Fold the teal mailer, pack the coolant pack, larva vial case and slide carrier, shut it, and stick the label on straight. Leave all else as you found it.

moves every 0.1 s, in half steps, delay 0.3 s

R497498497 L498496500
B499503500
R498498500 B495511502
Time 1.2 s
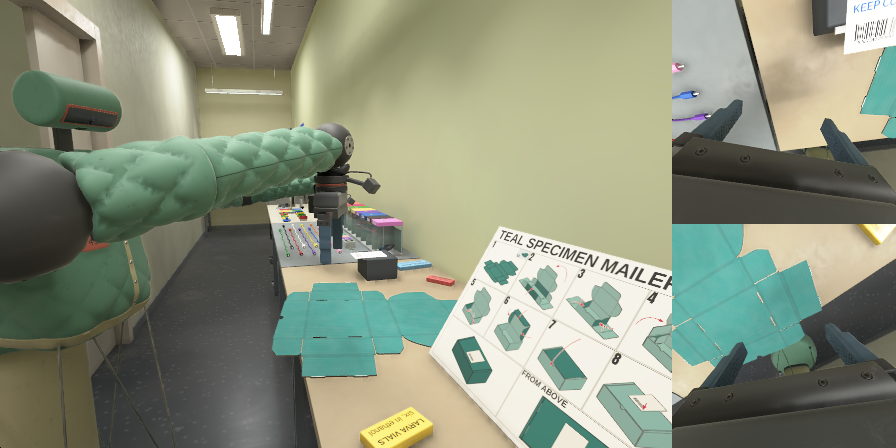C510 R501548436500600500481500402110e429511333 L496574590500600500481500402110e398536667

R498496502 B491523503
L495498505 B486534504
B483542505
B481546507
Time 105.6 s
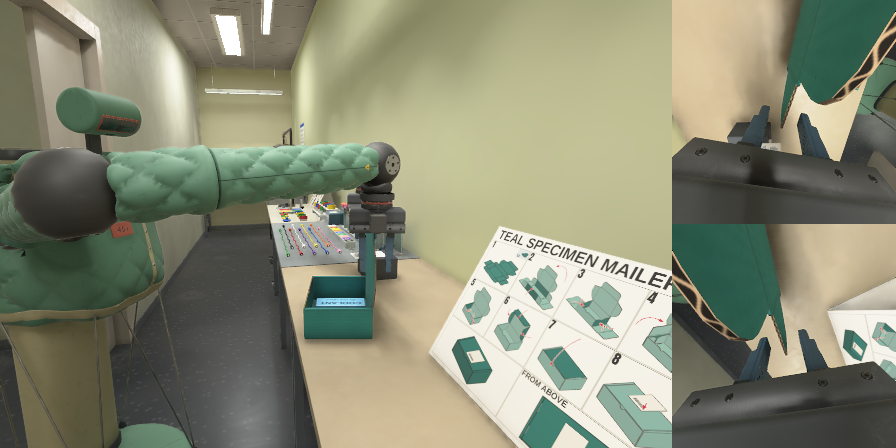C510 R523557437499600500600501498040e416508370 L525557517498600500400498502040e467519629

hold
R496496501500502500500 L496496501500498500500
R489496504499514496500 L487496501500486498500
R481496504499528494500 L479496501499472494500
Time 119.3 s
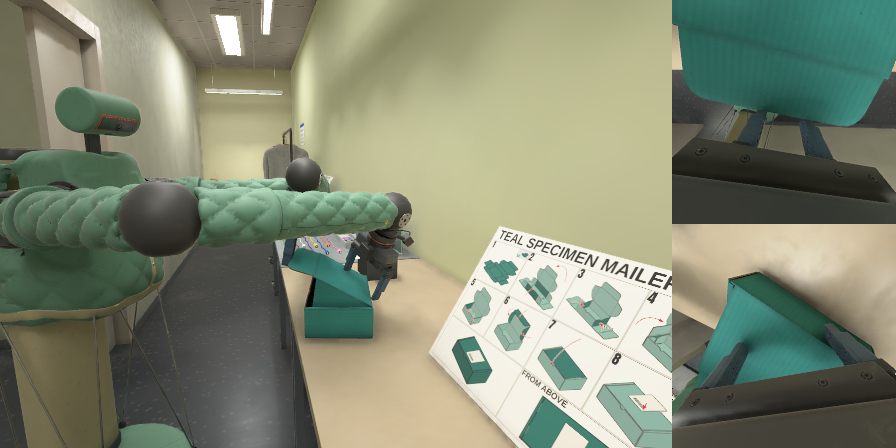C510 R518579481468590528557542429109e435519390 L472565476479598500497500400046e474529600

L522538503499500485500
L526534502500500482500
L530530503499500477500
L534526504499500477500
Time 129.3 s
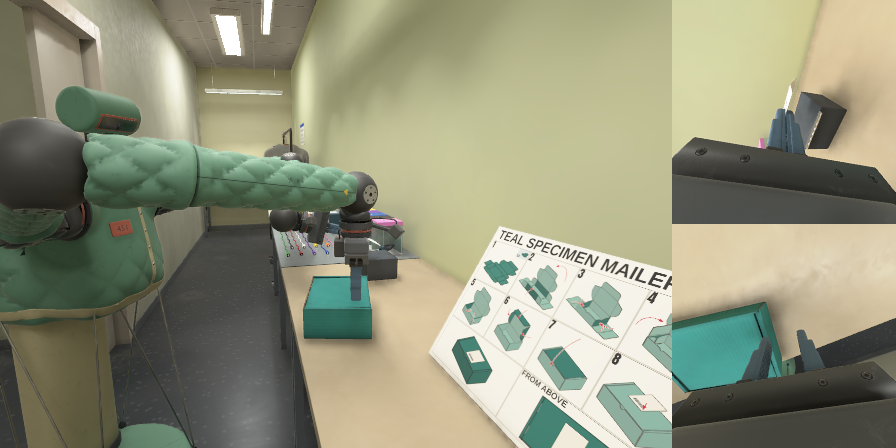C510 R513572439499600500498500400036e410500366 L513558539596525515476597496000e454505651

L471498393500510500500e542506395
L471496391500510500500e538506396
L472494395500510500500e532508403
L471494391498512500500e529510400
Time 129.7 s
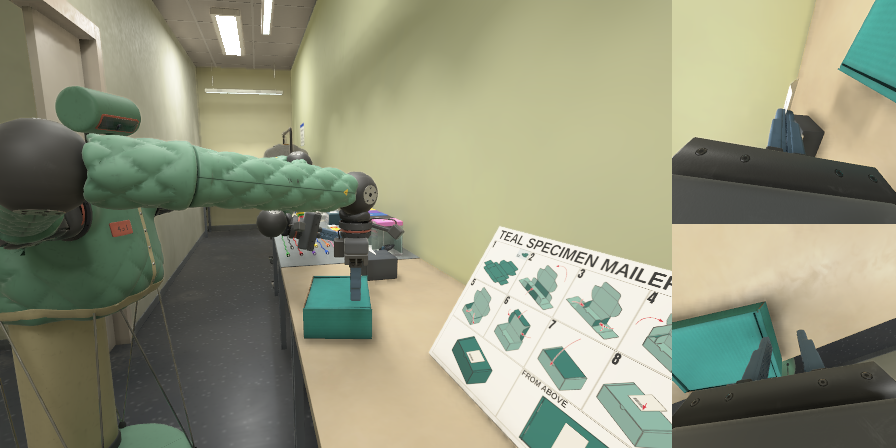C510 R513572439499600500498500400036e410500366 L508558517597524509476597498000e464504631

L471496393498510500500e525508399
L470506395500510500500e522516394
L472518397500508500500e520526394
L471532401500506500500e517534395
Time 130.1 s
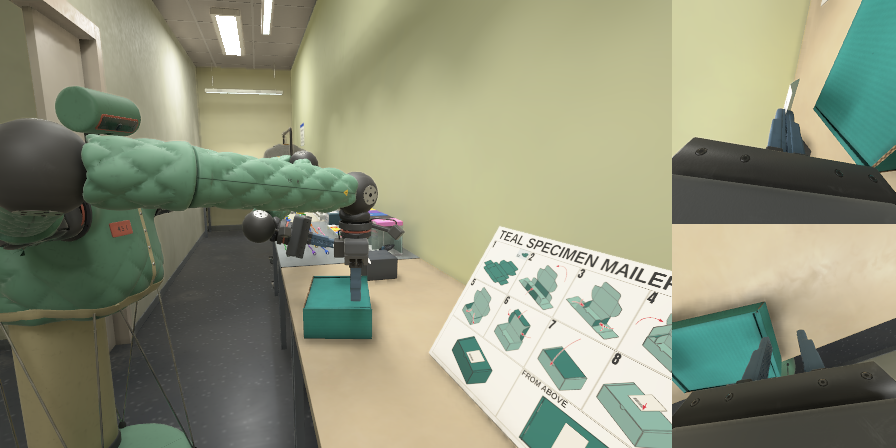C510 R513572439499600500498500400036e410500366 L502558494597524502476597499000e470504611

L476528425
L488514462
hold
hold
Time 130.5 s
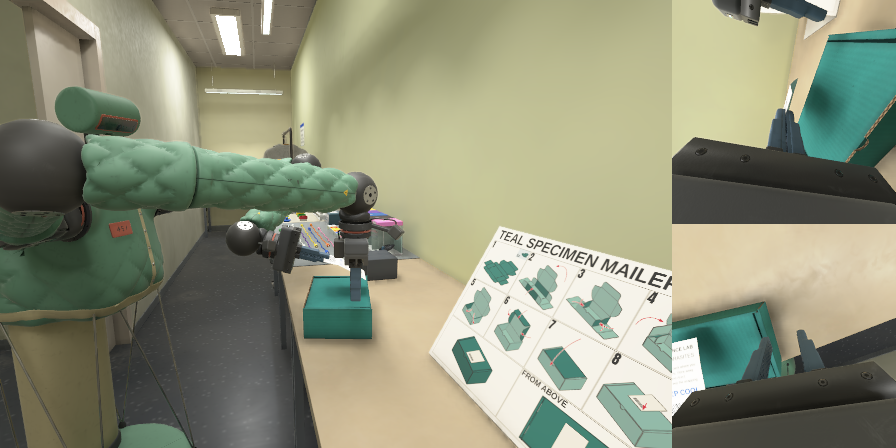C510 R513572439499600500498500400036e410500366 L497563474597524499476597501000e473509590

L497496505
hold
hold
L500498502
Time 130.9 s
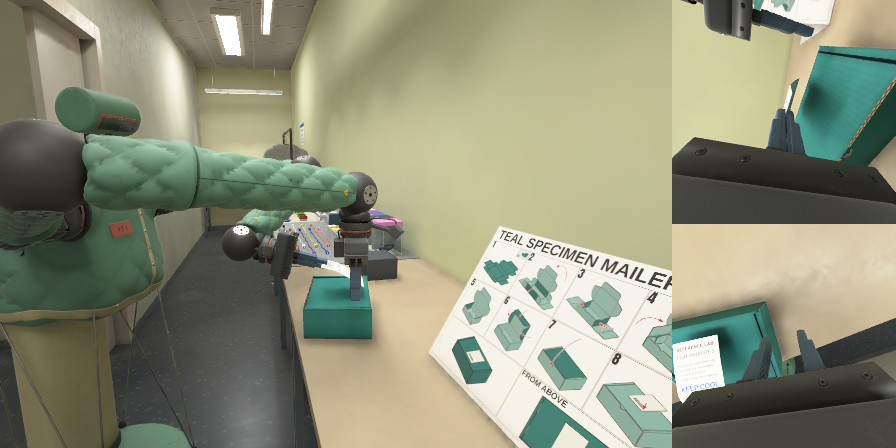C510 R513572439500600500498500400036e410500366 L497564473597524498476597500000e473509589

hold
hold
hold
hold
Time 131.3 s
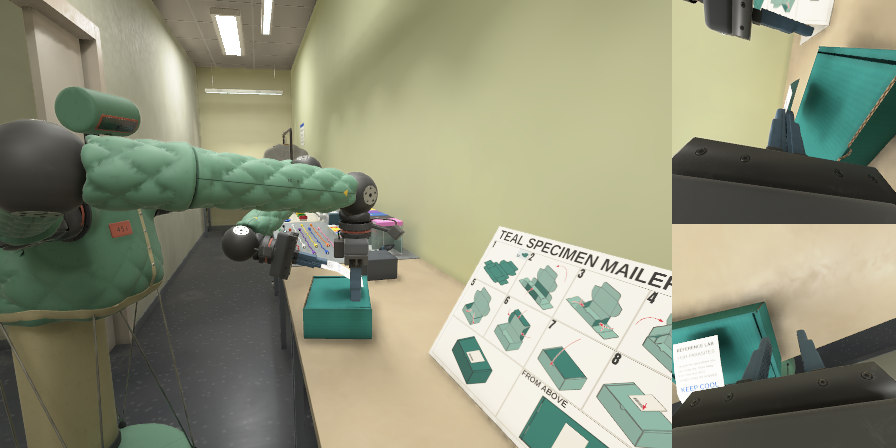C510 R513572439499600500498500400036e410500366 L497564473597524498476597501000e473509589

L496516501500502500500
R498498508 L493534503500504500500
R503500544 L493536503
R508502584e553506549 L495526503
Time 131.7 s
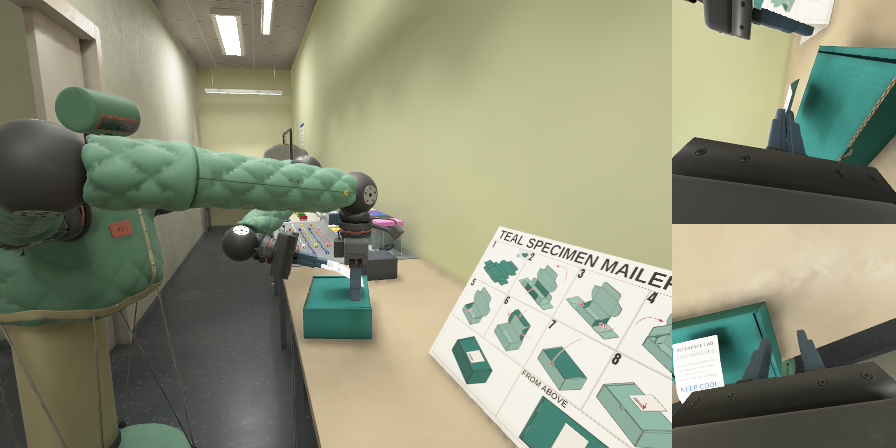C510 R513572439500600500498500400036e410500366 L497565473597524498476597501000e474510589

R509504608e564500563 L491528504
R509506607498502500500e561502565 L485534505
R507508604e561508567 L484538500
R507514596500502498500e557516564 L488534499
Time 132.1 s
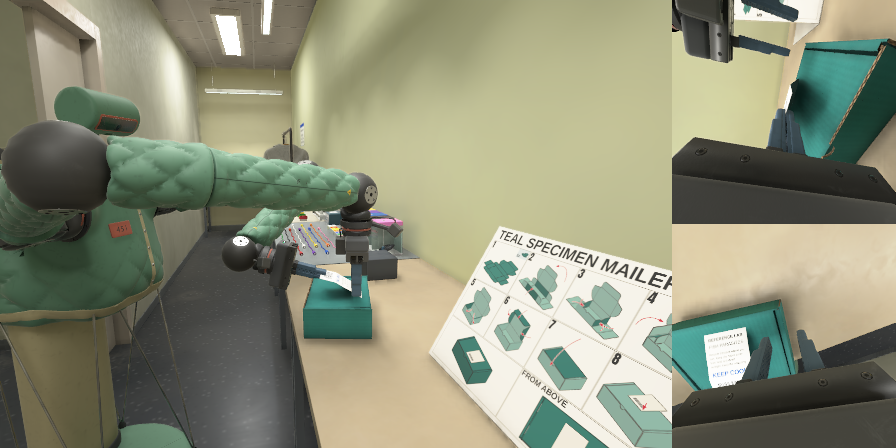C510 R514573453499600500498500400036e417499373 L496572473597524497476597501000e474514589

R504528566e543522546 L494522501
R502542529e527530525
R499540506e518530512
R498528502
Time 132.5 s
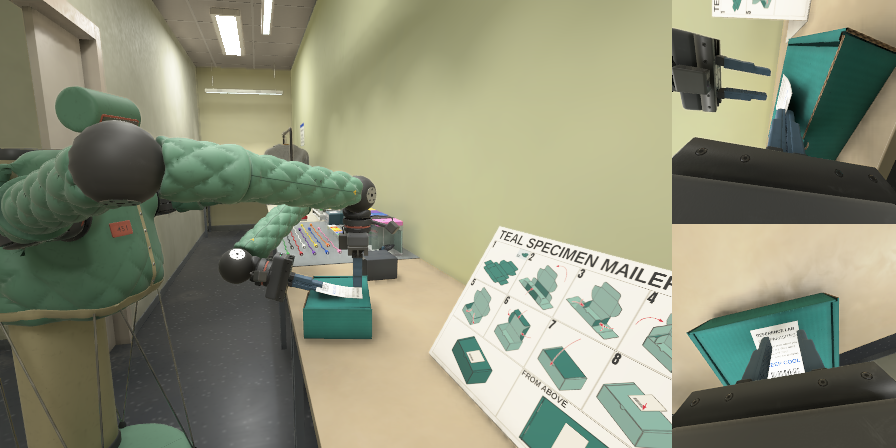C510 R516577471500600500496500400036e426500384 L494579473597524497476597501000e475519586

R498512502
hold
hold
L497498503500500500513
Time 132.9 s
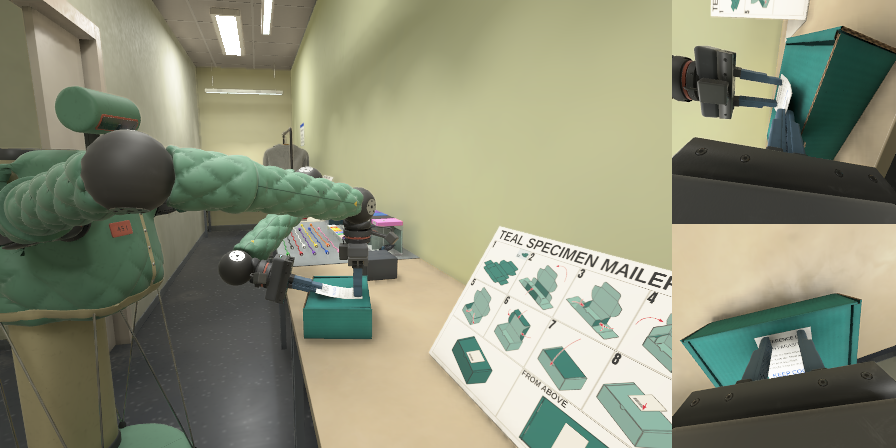C510 R516582472501600500496500400036e427502384 L494579473597524497476597501000e475519586

hold
hold
hold
hold
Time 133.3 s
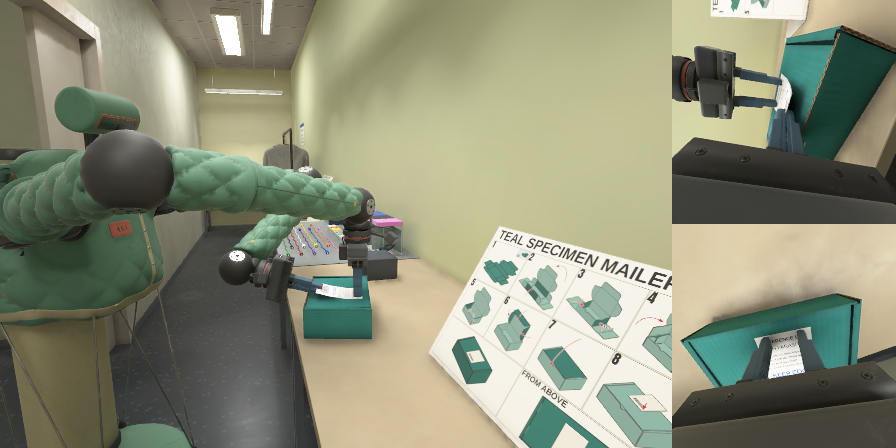C510 R516582472501600500496500400036e427502385 L494580473597524496476597501000e475519587

hold
L495496503
L493492503
L481488504
L462486504e500500492
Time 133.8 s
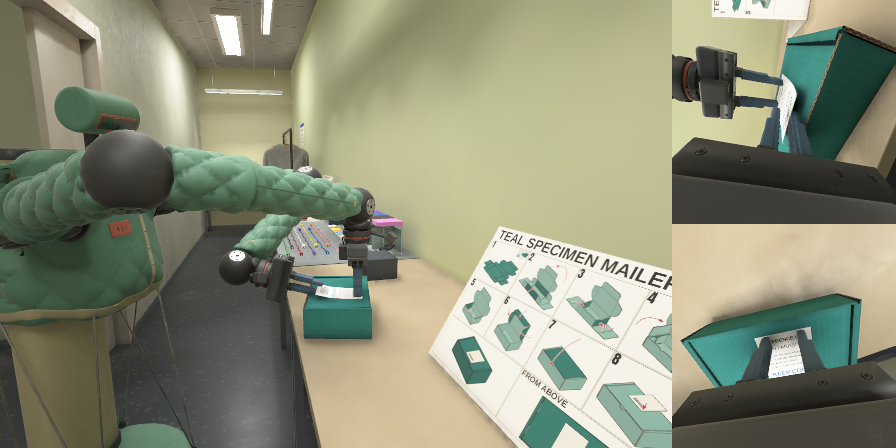C510 R516582472501600500496500400036e427502385 L494579473597524496476597501013e475519587

L444492504500500502500e501500486
L434502504500500508500
L444522504500500516500
L470552504501500523500
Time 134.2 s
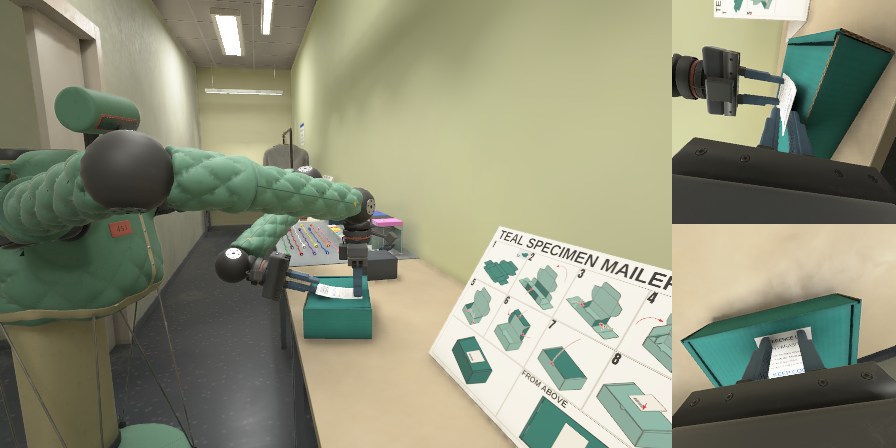C510 R516582472501600500496500400036e427502385 L489578473597524496476597501013e475518585

L500558502501500523500e503542515
L516536502501500515500
R485510503 L516512502499500506500
R464510504 L508502502
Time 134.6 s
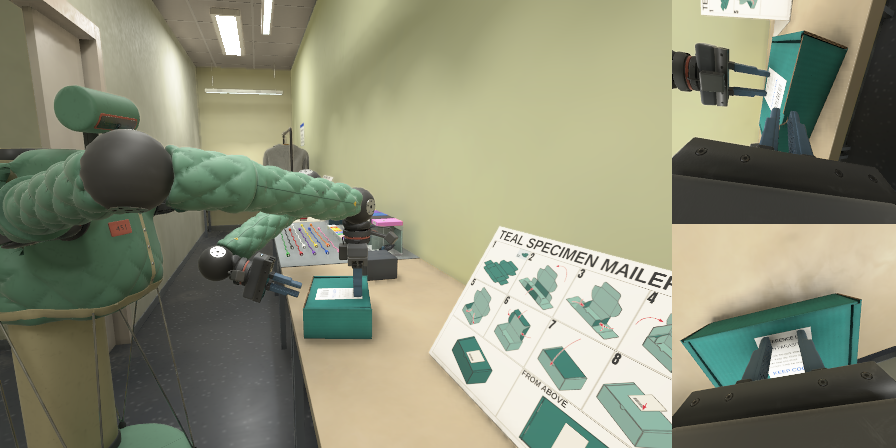C510 R516582472501600500496500400036e428502385 L480585474593536497464593502013e475525585

R441512505
R429512505 L500496502500500500500
R427512504
R427510504e487508485
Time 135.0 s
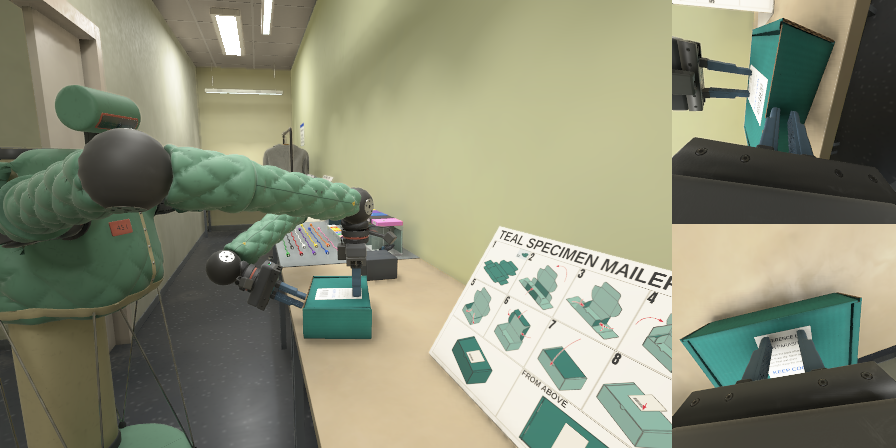C510 R513582472502600500496500400036e425501382 L483588474591541496460591501013e475526586

R429510505500500508500e489506487
R431510505e489510485
R444500504e492506488
R466484505
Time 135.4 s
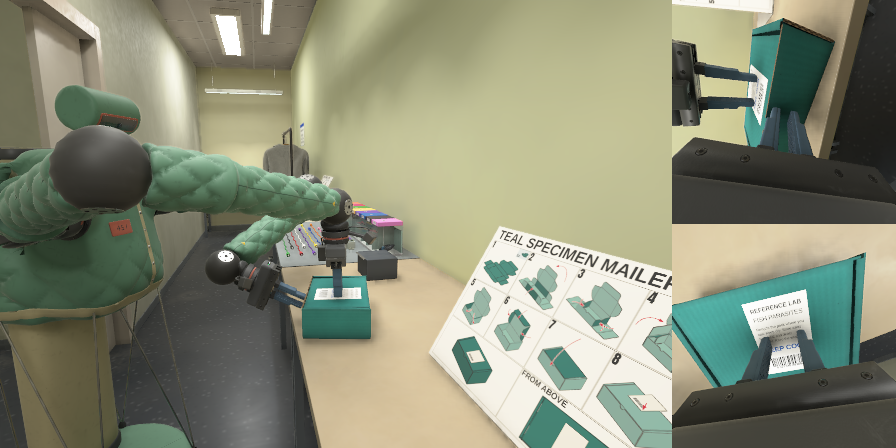C510 R501583473503600500497500400036e420500377 L482588474591541496459591501013e475527587

R485476503
R498480502
hold
hold
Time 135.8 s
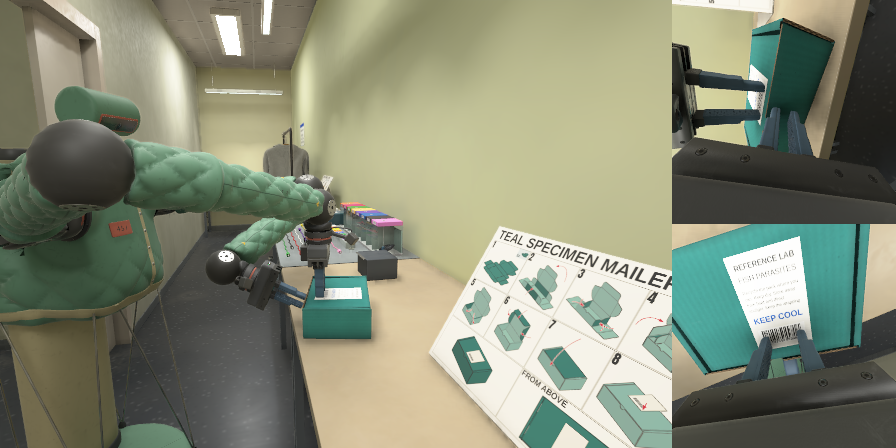C510 R492581473501600500496500400036e418499374 L483588474591541496459591501013e475526587

hold
hold
hold
R499496504
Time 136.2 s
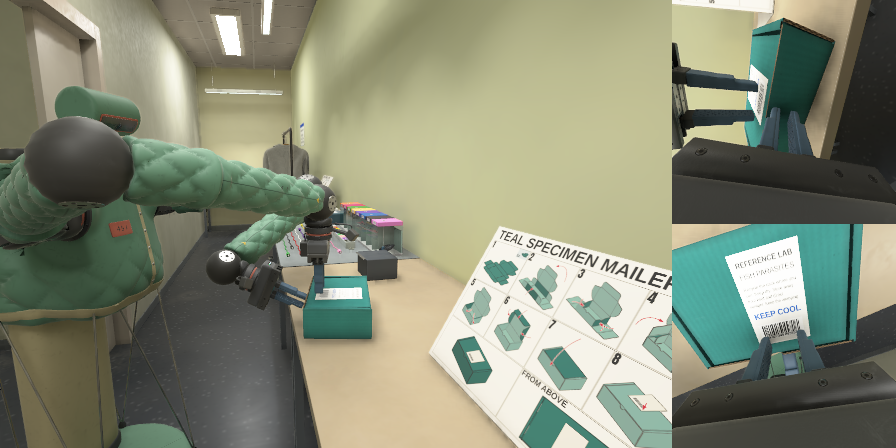C510 R492580473500600500496500400036e418499374 L483588474591541496459591502013e475526587

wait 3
R498466483500500500540 L472474516500500500540
R494434462500500500540 L450450532500500500540
R484424441500500500540e458480466 L454428541500500500540e497464532
R476440433500500500540e451486460 L474418543500500500540e494454544
R470458424e447498453 L490410545500498500521e492450554
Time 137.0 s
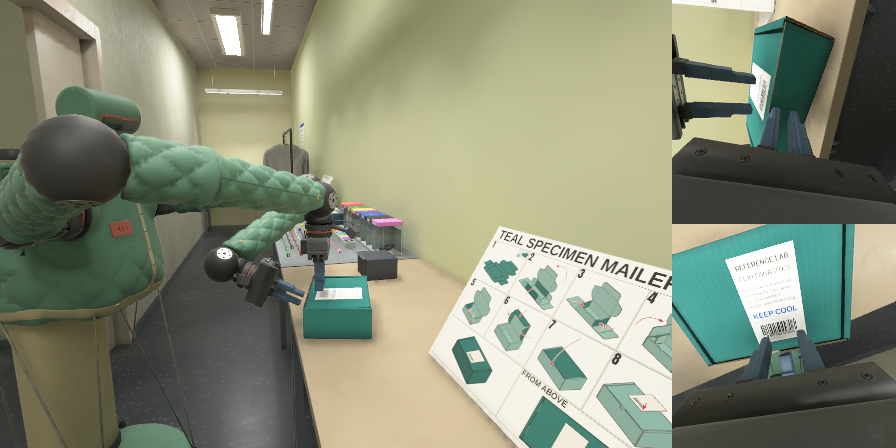C510 R492574469500600500496500400040e415497372 L478584477591541496459591502017e475524589

R467470419e442508448 L496416544e490456555
R463478416e440512450 L498446528
R461480418e441514454 L497480512
R461478416e437514453
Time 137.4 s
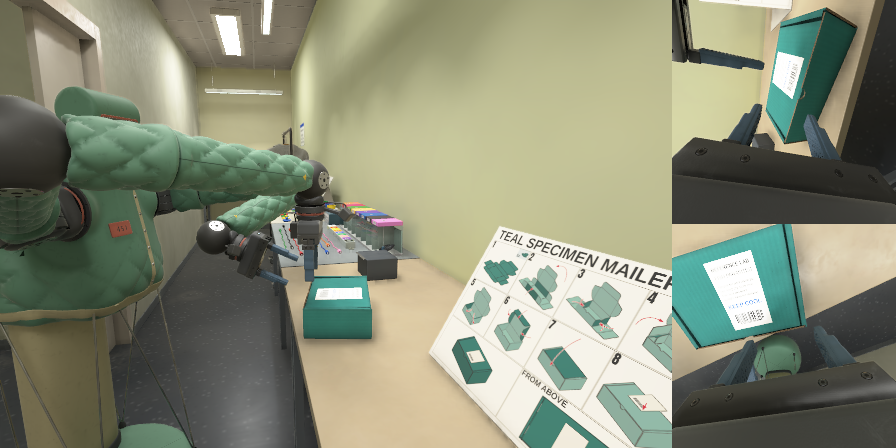C510 R487564453500600501496501400080e402494361 L475566485591541497459591501060e473513598

R464478422e442514458
R476484454 L498500502
hold
hold
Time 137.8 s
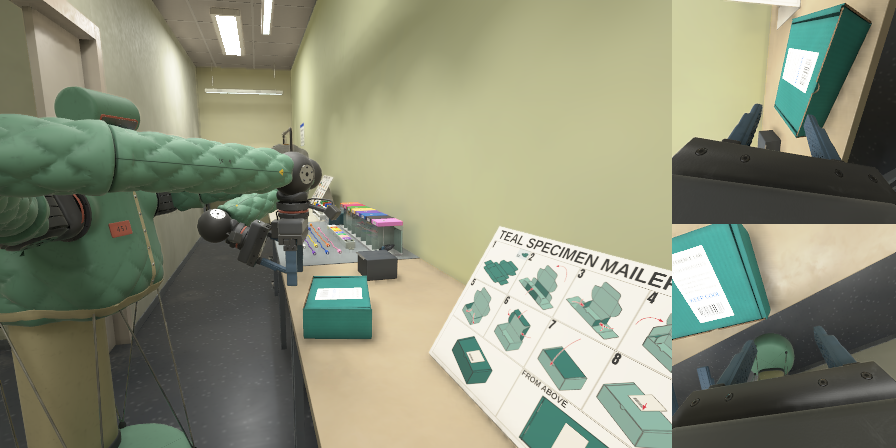C510 R479561436500600501496501400080e387496350 L475564486591541497459591502060e473512600

hold
hold
hold
hold
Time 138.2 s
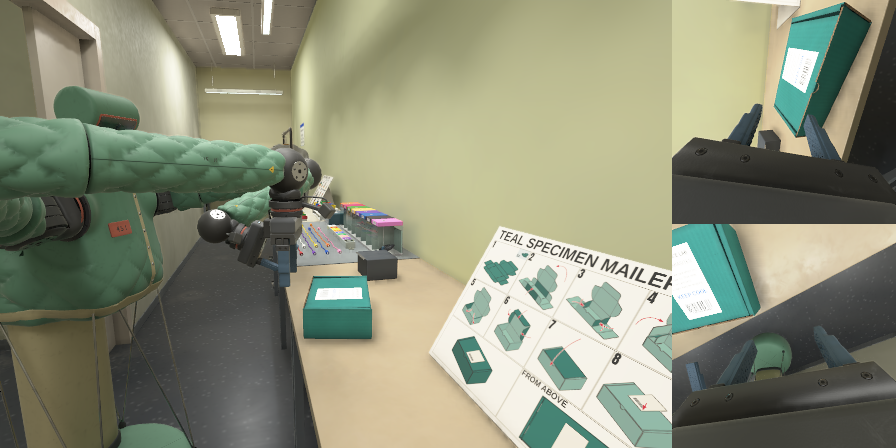C510 R479560434500600500496500400080e385496349 L475565487591541497459591501060e473512600

hold
hold
hold
hold
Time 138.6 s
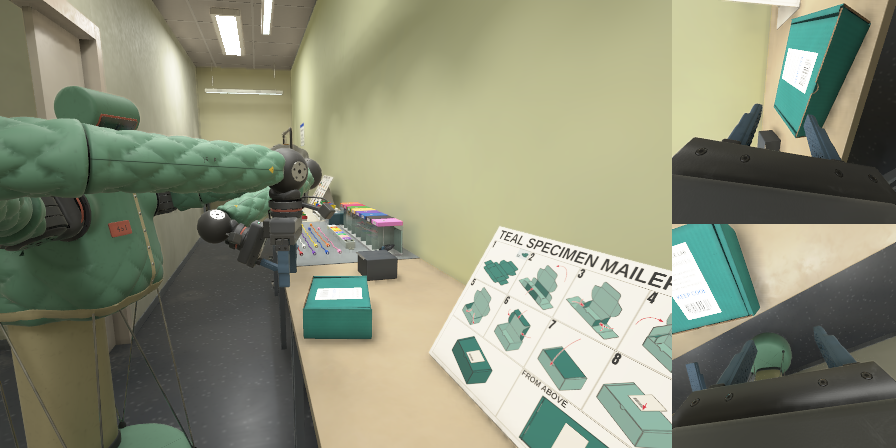C510 R478560434500600500496500400080e385496349 L474564486591541497459591502060e473512600

hold
hold
hold
hold
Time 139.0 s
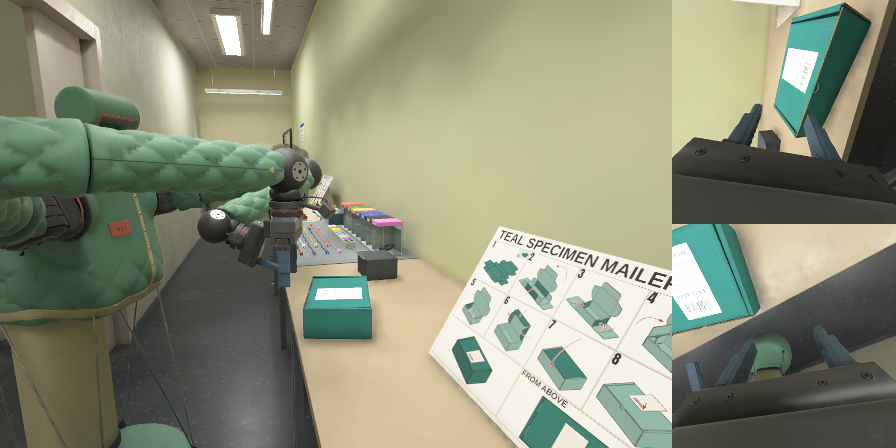C510 R478560434500600500496500400080e385496349 L475564486591541497459591501060e473512600

hold
hold
hold
hold
